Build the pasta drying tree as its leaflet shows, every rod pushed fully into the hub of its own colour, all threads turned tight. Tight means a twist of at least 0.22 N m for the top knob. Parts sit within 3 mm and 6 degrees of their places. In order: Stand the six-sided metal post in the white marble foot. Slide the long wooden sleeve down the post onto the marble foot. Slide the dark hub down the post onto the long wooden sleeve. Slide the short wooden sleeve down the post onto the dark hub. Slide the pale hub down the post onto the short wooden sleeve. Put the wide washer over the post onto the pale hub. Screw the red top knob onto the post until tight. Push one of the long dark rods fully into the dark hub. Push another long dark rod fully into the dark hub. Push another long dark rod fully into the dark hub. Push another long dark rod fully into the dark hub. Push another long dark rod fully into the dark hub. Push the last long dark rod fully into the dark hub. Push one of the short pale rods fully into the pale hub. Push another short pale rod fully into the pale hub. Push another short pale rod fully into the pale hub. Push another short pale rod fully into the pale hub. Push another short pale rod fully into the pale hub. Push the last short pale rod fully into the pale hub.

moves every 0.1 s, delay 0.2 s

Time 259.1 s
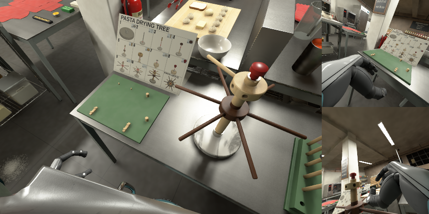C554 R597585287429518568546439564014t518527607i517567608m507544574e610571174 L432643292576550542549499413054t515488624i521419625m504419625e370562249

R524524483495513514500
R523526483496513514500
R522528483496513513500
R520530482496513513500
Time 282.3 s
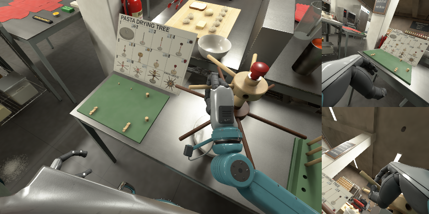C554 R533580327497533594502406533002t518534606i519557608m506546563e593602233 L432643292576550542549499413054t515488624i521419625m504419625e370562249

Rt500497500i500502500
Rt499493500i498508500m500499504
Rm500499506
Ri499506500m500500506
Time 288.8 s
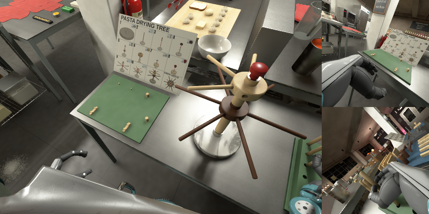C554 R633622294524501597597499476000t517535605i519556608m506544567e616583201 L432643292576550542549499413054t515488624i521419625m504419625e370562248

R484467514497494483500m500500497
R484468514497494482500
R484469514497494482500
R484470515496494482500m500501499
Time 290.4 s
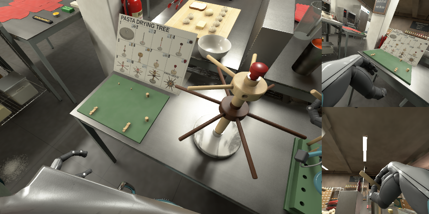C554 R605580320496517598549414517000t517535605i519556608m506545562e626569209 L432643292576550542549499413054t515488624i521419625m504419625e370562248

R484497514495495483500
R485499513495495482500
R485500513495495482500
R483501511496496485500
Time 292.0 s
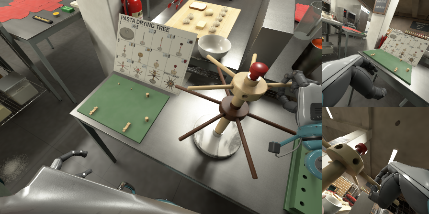C554 R583580330495532595502405532000t517535605i519556608m506545562e624574217 L432643292576550542549499413054t515488624i521419625m504419625e370562248

R487500499
R489500500
R493500500
hold
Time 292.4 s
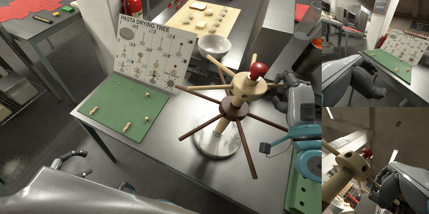C554 R578580329495532595502405532000t517535605i519556608m506545562e622577218 L432643292576550542549499413054t515488624i521419625m504419625e370562248

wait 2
Rt501503499i501496498
R500500500500501500500t501500500i500499500
Rt500499500i500501500
Rt500498500i500501500
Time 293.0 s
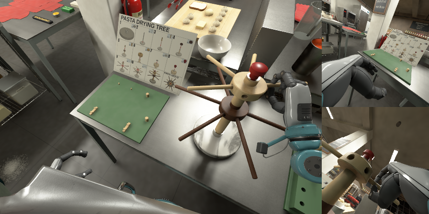C554 R577580329495532595502405532001t517535606i519556608m506545562e622577218 L432643292576550542549499413054t515488624i521419625m504419625e370562248

Rt500497500i500502499
Rt500497501i500502499
Rt500492500i499509499m500499504
Rt500494500i499508500m500499506
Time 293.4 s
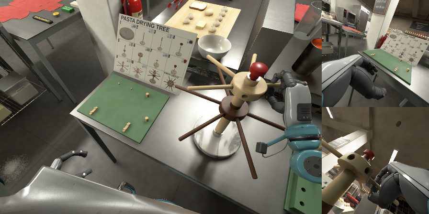C554 R577580329496532595503405532004t517532606i518558608m506545562e622577218 L432643292576550542549499413054t515488624i521419625m504419625e370562248

Rt500497500m500500507
Rt500501500m500500506
R500498495t500501500m500500505
R501495485m500500504e508488491
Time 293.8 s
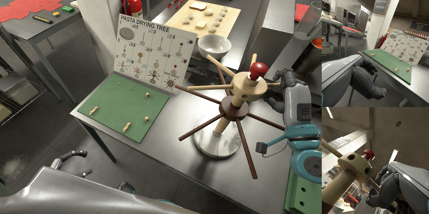C554 R577580329496532595503405532014t517526606i517567607m506544569e622577218 L432643292576550542549499413054t515488624i521419625m504419625e370562248

R503496478500501503500
R505501475500503507500
R508507477501506512500
R510512480501508515500
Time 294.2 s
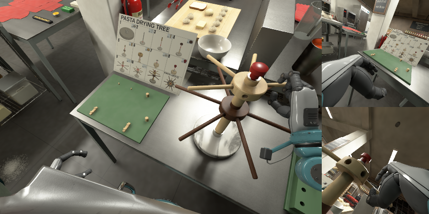C554 R578578322496532595506406532013t517527606i517567607m506544574e624573213 L432643292576550542549499413054t515488624i521419625m504419625e370562249

R512516481502508517500
R515517481503509517500
R517518480504509516500
R519518479505508516500
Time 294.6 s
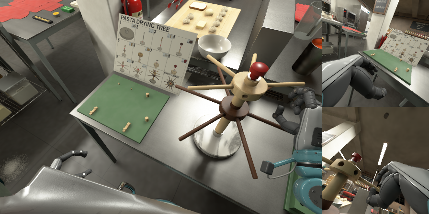C554 R583584313499530595530409528013t517527606i517567607m506544574e622575208 L432643292576550542549499413054t515488624i521419625m504419625e370562249

R522519478506508516500
R523519478507509515500
R524520479508509515500
R525521481508509515500
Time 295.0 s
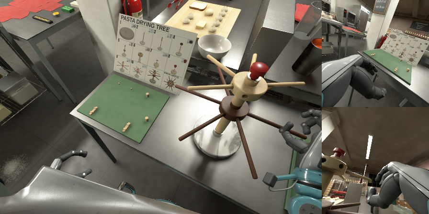C554 R592591304505523597554418516013t517527606i517567607m506544574e620577202 L432643292576550542549499413054t515488624i521419625m504419625e370562249

R525522482508510515500
R526522484508510515500e492509497
R526522486508510515500
R526523488508509515500
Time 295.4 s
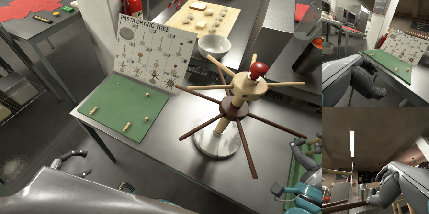C554 R603600296514513598573431498013t517527606i517567607m506544574e617581199 L432643292576550542549499413054t515488624i521419625m504419625e370562248

R525524489508509515500
R525524492507509515500
R525525495507509515500
R524526498508508515500
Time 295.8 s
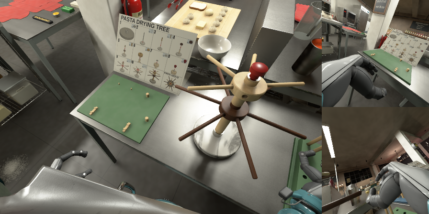C554 R615610290525505597585450481013t517527606i517567607m506544574e613586199 L432643292576550542549499413054t515488624i521419625m504419625e370562248

R523526501508507516500
R523527503507507516500
R522527504507507516500
R521528506507506517500e492510512
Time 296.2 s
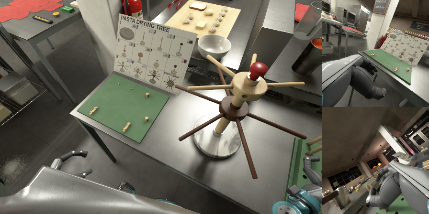C554 R625621290535501594591474466013t517527606i517567607m506544574e608591201 L432643292576550542549499413054t515488624i521419625m504419625e370562248

R521523511506505514500e495508515
R519515518504503509500
R513508517502502505500
R506503509
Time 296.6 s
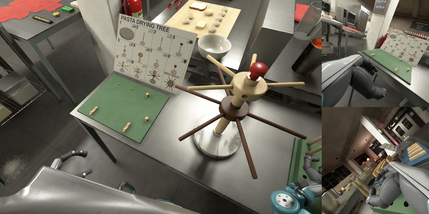C554 R635632294542499591590497458013t517527606i517567607m506544574e605595207 L432643292576550542549499413054t515488624i521419625m504419625e370562249

hold
hold
R504499508499500500500
R508498515
